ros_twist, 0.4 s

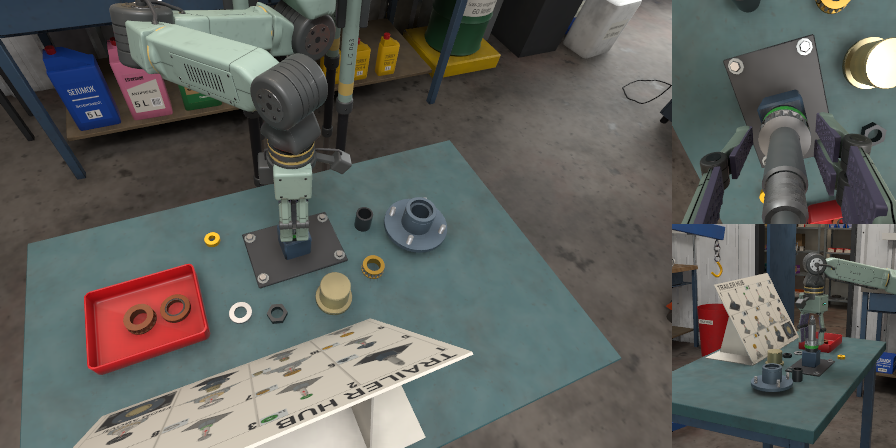R 703 -64 101, 0 0 -100, 100 -3 0, 57. Base. Camera 1107 -88 642, -57 14 -81, 15 99 7

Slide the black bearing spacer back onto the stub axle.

twist: {linear: {x: -0.002, y: 0.000, z: 0.165}, angular: {x: 0.00, y: 0.00, z: 0.02}}
gripper: {position: 0.047}
cmd_vel: {linear: {x: 0.000, y: 0.000}, angular: {z: 0.000}}
